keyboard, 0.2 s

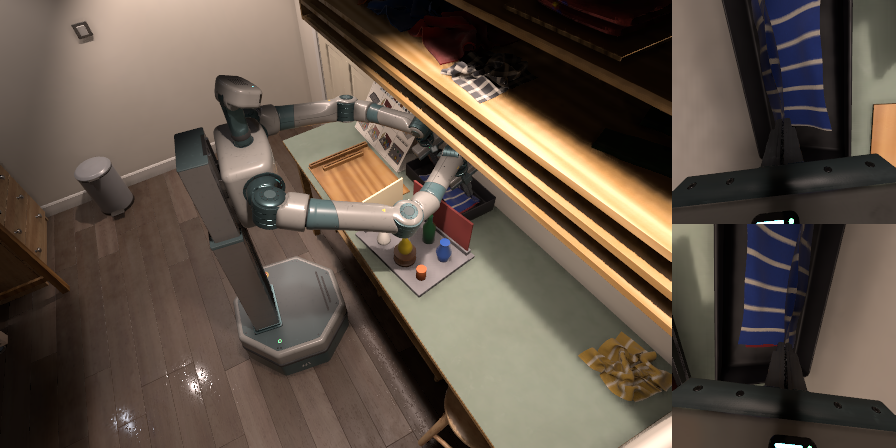R 399 1233 1199, 35 92 17, 82 -39 41, 2. L 305 1233 1385, 35 92 17, -83 39 -41, 2. Base. Camera 1318, -8 75 66, 99 11 0

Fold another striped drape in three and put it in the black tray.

R> a12 f12 s6 k1 j2 L> a11 f13 s6 k1 j2 z2
